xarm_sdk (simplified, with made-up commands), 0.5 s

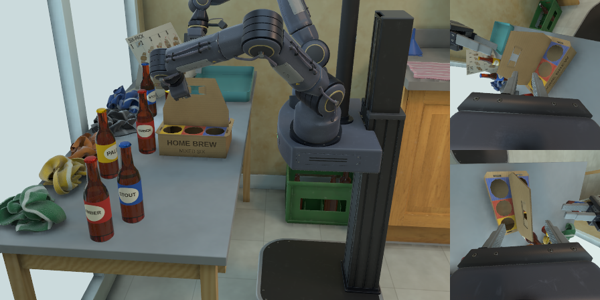R 464 -37 280, 1 44 -90, 2 90 44, 85. L 471 125 253, -10 -81 -58, -33 57 -75, 30. Base. Camera 177 1523 719, 11 -90 -43, -99 -12 -1
right.set_servo_cartesian([464.2, -36.9, 280.1, 153.6, 0.3, 178.8])
right.set_gripper_position(654)
left.set_servo_cartesian([471.2, 124.6, 253.4, -127.7, -19.0, -172.7])
left.set_gripper_position(231)
base.move(0.0, 0.0, 0.0)

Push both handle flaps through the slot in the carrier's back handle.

right.set_servo_cartesian([465.9, 2.3, 274.2, 174.0, 0.2, 178.9])
left.set_servo_cartesian([471.7, 118.0, 237.6, -126.1, -37.7, -164.9])
left.set_gripper_position(208)
